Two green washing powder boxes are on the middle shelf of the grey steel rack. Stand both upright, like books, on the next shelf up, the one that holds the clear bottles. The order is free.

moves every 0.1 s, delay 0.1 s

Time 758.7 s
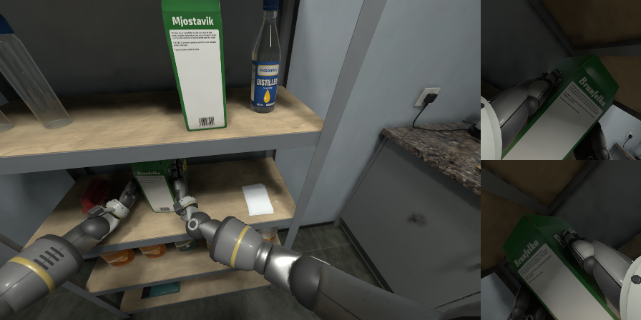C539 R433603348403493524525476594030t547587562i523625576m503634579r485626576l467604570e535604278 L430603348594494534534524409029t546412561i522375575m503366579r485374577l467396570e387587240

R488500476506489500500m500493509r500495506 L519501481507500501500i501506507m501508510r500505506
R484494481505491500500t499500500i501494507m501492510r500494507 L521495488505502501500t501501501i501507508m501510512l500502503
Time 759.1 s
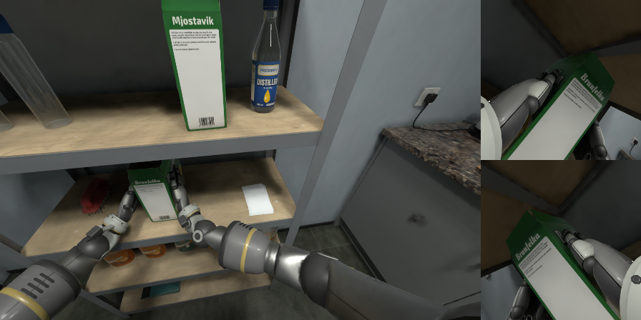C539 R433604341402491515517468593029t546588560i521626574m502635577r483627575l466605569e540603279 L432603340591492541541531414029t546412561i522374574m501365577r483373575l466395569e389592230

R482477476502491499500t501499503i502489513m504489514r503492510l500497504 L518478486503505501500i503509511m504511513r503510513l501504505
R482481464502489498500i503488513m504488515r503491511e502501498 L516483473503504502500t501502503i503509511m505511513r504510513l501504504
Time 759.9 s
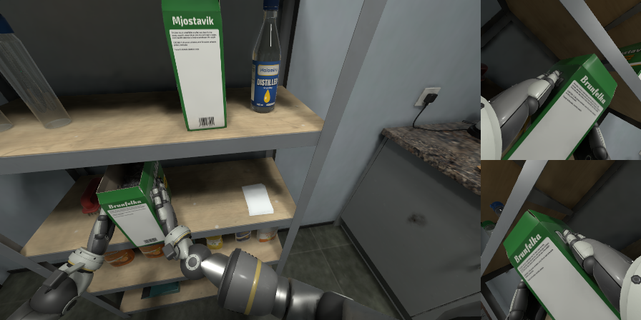C539 R431596315401490509511469595027t546588561i522624577m503633581r484625578l466604570e544612263 L430596314584492553553530421029t547413563i522376578m502368581r484376579l467397572e389590199

R481493438503485499500i503487513m505482517r504486514e499504489 L516493454503506502500t500501502m505516516
R481493438503485498500t502497504i503486514m504482517r504486514e497504486 L516493454502507502500i502514514m505516516r504512511
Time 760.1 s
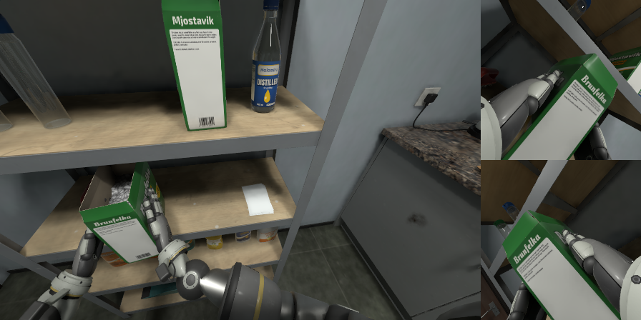C539 R430595305401490505508469595027t547587562i522623578m503632582r485624579l466603571e546614258 L429595303582491557556530423029t548413563i523377578m503368581r485376579l467397572e391588188

R481491438502485497500m504481517r504486514e496504485 L516491455502508503500i502515515m504517516r503512511
R481489438502485498500i503485514m504480517r504485514l501496504 L516488456502509503500t499501502i502516515m504517517
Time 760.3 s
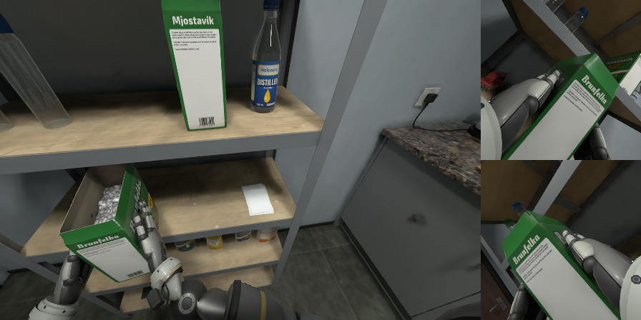C539 R430595294401490503506469595027t547587563i522622579m503631583r485623580l467603572e547616252 L429595292580491559559530425028t548414563i523377578m504368581r486376579l467397572e393583178

R481486439m504480517r504485514 L516485457502509503500i501516516m504518518r503513513
R481484445503486498500t502498502m504480517e492501494 L516482464t499501502r503514513l499502502e492464483
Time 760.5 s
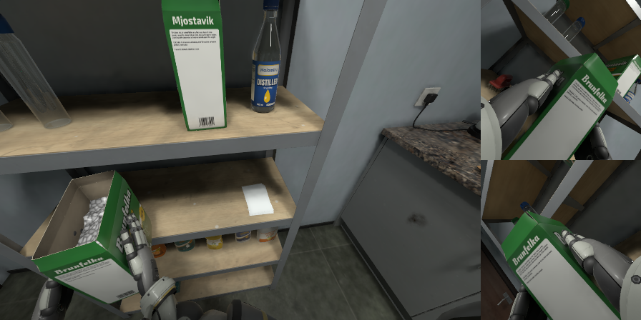C539 R429593284401490501504470595027t548586563i523622580m503631583r485623580l467603572e547617246 L428594282579491561560529426028t548413563i523377578m504368581r486377579l467397572e395576169

R481483455i502485513r504485514e491500497 L516481474503510504500t498500501i501517516m504521519e490470492
R482487467504487498500m504480517 L517485488i501517516m504521520r503514514e486480502
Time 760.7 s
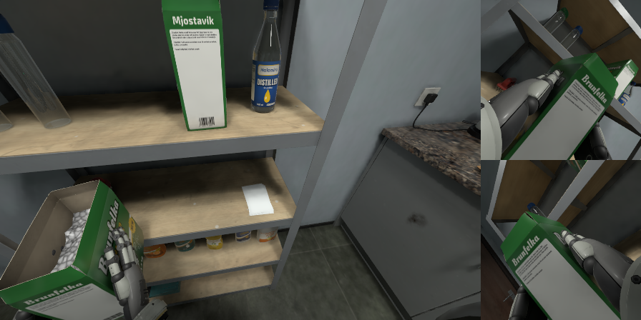C539 R429591275401490501504470595027t548586564i523621581m504630584r485622581l467602572e547618242 L427591272578490562562529427029t548413563i523377578m504368581r485376579l467397572e397568161

Rt502498501l500497504 L517490498m504522520r503514514e481488510
Li501518517m504523521r503515514l499501501
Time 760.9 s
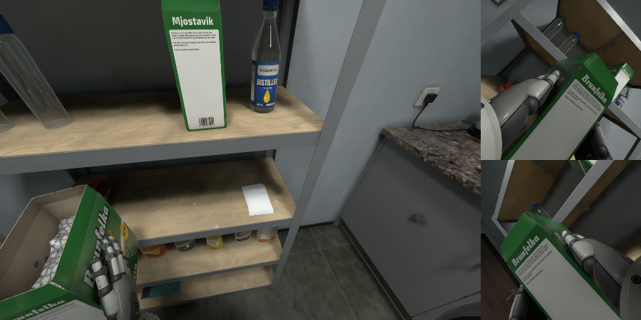C539 R428588270400490500503470595026t548586564i523621581m504630584r485623581l467602572e546618238 L427589268577490563563530428028t548413563i523377578m504368582r485377579l467398572e399564158

Rt501499501m504480518 Lt498500502i501519517m504525521r503514513
Rt501499501i502485513m504479518 Lt498500501m504525522r503514514
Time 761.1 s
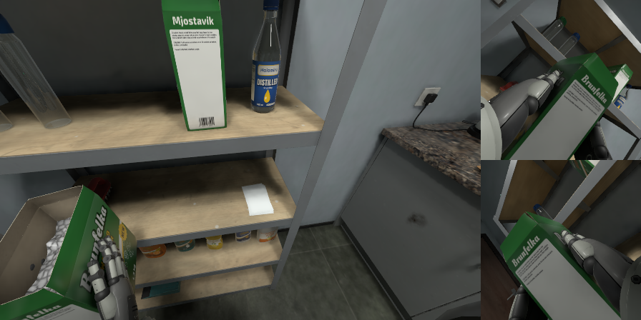C539 R428588270400490500503470595027t548586564i523621581m504630584r485623581l467603572e546618238 L427589267577490563563530428028t547413563i523377578m504368582r485377579l467398572e399564157

R484496486r504484514 L517493506i501520517m504526522
R484491486504487498500t500499501i502485514l500497503e493493510 L518488506i500521518m504527522r503515514l499501500e477493516
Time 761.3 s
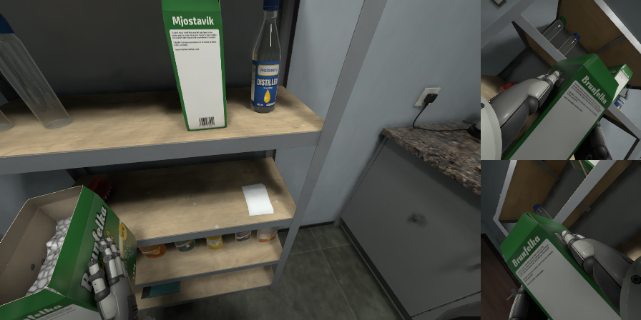C539 R428588270400490500503470595027t548586563i523621581m504630584r485623581l467603572e546618238 L427589267577489563563530428028t547413563i523377579m504368582r485377580l467398572e399564157

R484484485m504478518e492486507 L518481506502512505500i500522518r503516515e476490514
R483478484t501500500r504484514e492479508 L518475504503513505500t499499500m504527522l499500500e476486513
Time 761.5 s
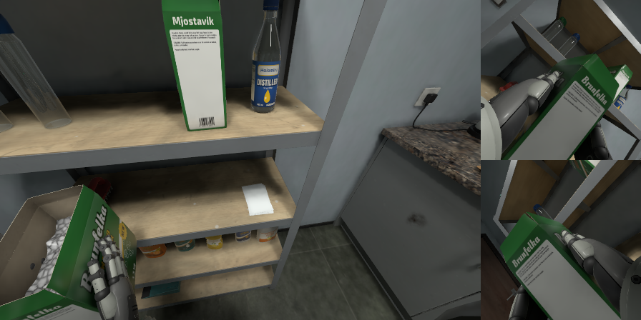C539 R428588270400490501503470595027t548586564i523621581m504630584r485622581l466603572e546618237 L427588268577489563563530428027t545413564i523378579m504369583r485377580l466398572e399564157

R483475485504487498500t502500500i502484514m504477519e492476509 L518472504i500522518e475483513
R483471487t501500500r504483514e492475511 L518469506t501499499i500522518m504528522r503516515e475480512
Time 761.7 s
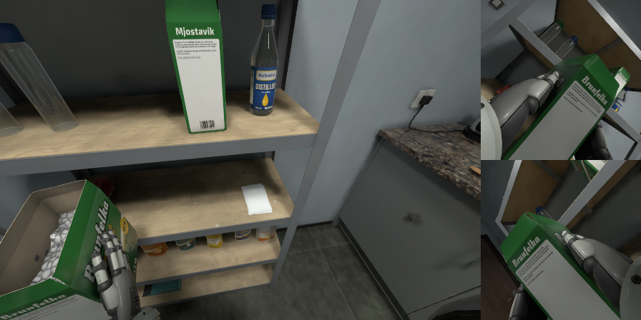C539 R428587274400490501504469595027t548586563i523621581m504630584r485622581l466602572e545618239 L426588271577489563563531429027t545413564i523378580m504369583r485377581l466398572e398566160

R483472486t499500500e493475514 L518470506i500522518r502517515l501500500e475479513
R483475485l501498502e494475515 L518472506i500523518l501499499e475480515
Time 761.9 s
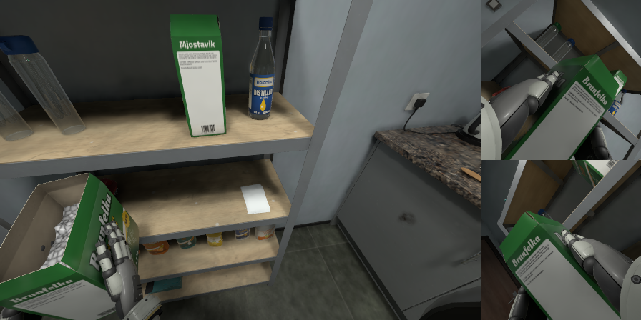C539 R427586278400490501504468595026t548586563i523621581m504630585r485622581l466602572e544618241 L426587275577488563563531428026t545413563i523378580m504369583r485377581l465398572e397568163

R483478486m504477519e494475515 L518475506m504529522r502516514e476480516
R482478486t499500500m504476519r504483515e494475516 L518475506t501500500m504529522r503516514e475478517
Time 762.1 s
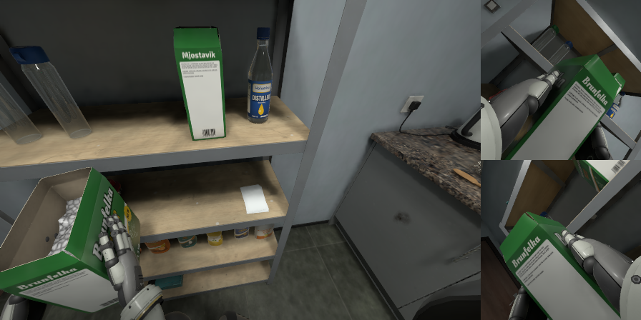C539 R427586281400490501504468595026t547587563i523621581m504630584r485622581l466602572e543618244 L425586279577488563563531429026t546412563i523379580m504370584r485378581l466397572e396570165

R482477486e494475517 L518474506e475477517
R482478486e495475517 L519475506m504529521e476477518
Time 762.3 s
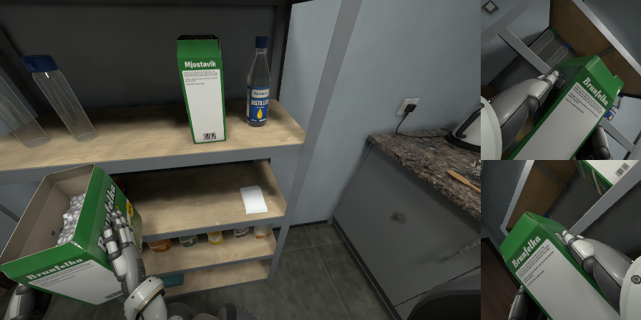C539 R426586284400490501504468595026t547587563i523621581m504630585r485622581l467603572e542617246 L425587282577489563563531429025t546413563i523379581m504370584r485379582l466397571e395571168

R482479486t498501500i502484514l500498502e495475517 L519476506i500523518e476476519
R482479485503486498500m504476519l500499502e495475516 L519475506500512504500e475474519
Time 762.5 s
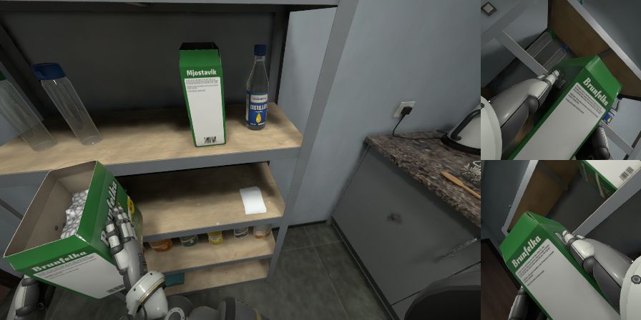C539 R426586287401490501504468595026t547587563i523621581m504630585r485622581l467603572e542617248 L424587284577489563563531429025t547413562i523380581m504370584r485379582l466397571e395573170

R482478485i501483514m504475519e494475516 L518475507t501500500e475473519
R482478485503486498500e494475516 L519476506t499500500i499522517e475473520
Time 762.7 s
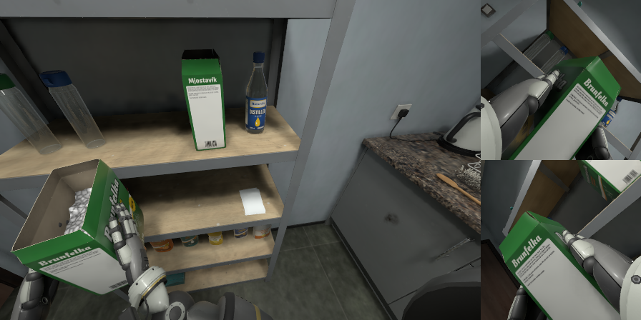C539 R426587289401490501504469595025t546587562i523621581m504630585r485622581l466603572e542617249 L424587286577489563563530429025t547413562i523380582m504371585r485379583l466397571e394573171

R482478485l501499501e494475516 L519476506t499500500e475472521
R482479485503486498500i502483514r505482515l501498502e494475516 L519476506t499500500i499521516r502514512e476471521
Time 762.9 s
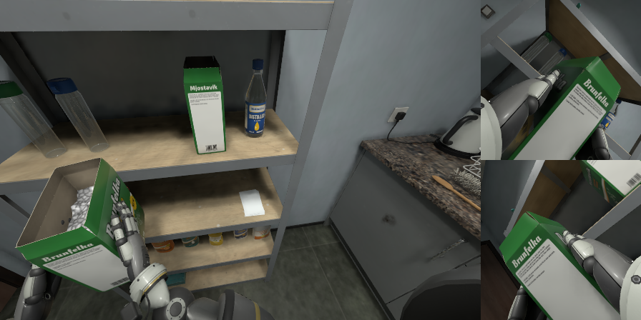C539 R426587290401490501504469595025t545588562i522621581m504629585r485622581l466603572e541617249 L424587287577489563563530429025t548413562i523380582m504371585r485379583l466397571e394574172

R482478485m504475519l501499501e494475516 L519475507t501500500m503527520e476470521
R482478485503486498500e494476515 L519475507t499499500r502514511e475469522
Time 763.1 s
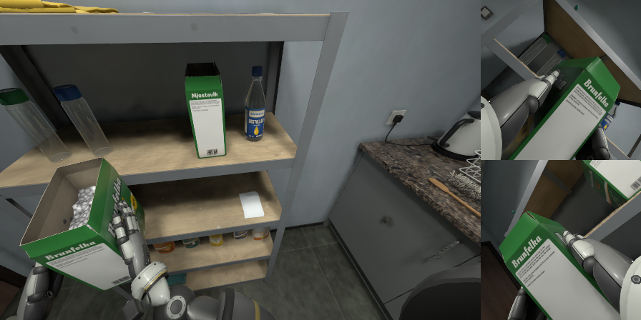C539 R426587291401490501504469595024t545588562i522620581m504629585r485622582l467603573e541617249 L424588288577489563563530429025t547413562i523380582m504371585r485379583l466397571e393574173

R481480484t501500500i502483514m504475519e494477514 L519478506i499520516e475470522
R481485484e494481514 L518484506t501500500r503513511e476474522
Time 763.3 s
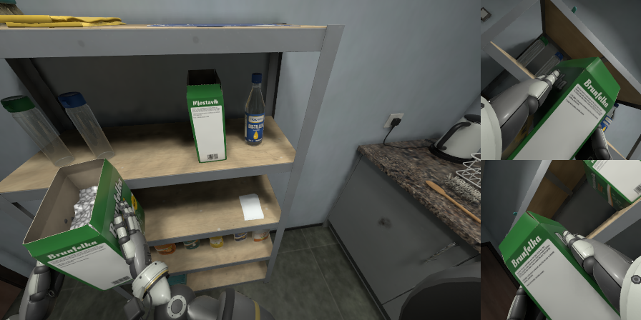C539 R426588291401490501504470595024t545588562i522620581m504629585r485621582l467602573e541617249 L424588288577489563563530429025t547413562i523380582m504371585r485379583l466397571e393574174

R481491484i502483515l500500499e494489515 L518489506t499500500r503514512
Rt501500500e494496516
